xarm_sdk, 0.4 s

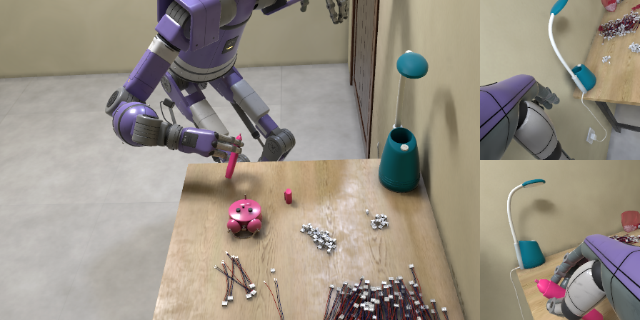R 476 -354 79, 28 78 -56, 93 -7 37, 19, tips 15 28 124, 23 62 126, 6 62 125, -10 43 56. L 454 -15 313, 0 0 -100, -100 0 0, 96, tips 15 12 123, 21 -106 124, 4 -106 125, -13 -107 122. Camera 1414 -1057 913, -64 49 -60, 65 75 -9
right.set_servo_cartesian([476.1, -354.4, 79.3, 146.8, -47.6, 111.6])
right.set_gripper_position(169)
right.move_thumb(15.4, 27.7, 124.3)
right.move_index(23.5, 61.9, 125.8)
right.move_middle(5.8, 61.8, 124.8)
right.move_ring(-10.1, 42.9, 55.7)
left.set_servo_cartesian([454.3, -14.7, 313.0, 180.0, 0.0, -89.9])
left.set_gripper_position(850)
left.move_thumb(15.1, 12.0, 123.1)
left.move_index(21.1, -105.7, 124.2)
left.move_middle(4.0, -106.2, 125.3)
left.move_ring(-12.5, -106.9, 121.6)

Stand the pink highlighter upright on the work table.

right.set_servo_cartesian([486.0, -350.5, 84.4, 141.0, -61.3, 105.6])
right.set_gripper_position(40)
right.move_thumb(16.2, 37.5, 121.9)
right.move_index(22.8, 56.8, 124.4)
right.move_middle(5.6, 57.1, 122.7)
right.move_ring(-10.1, 42.6, 55.7)
left.set_servo_cartesian([454.3, -14.8, 312.9, 180.0, 0.0, -89.9])
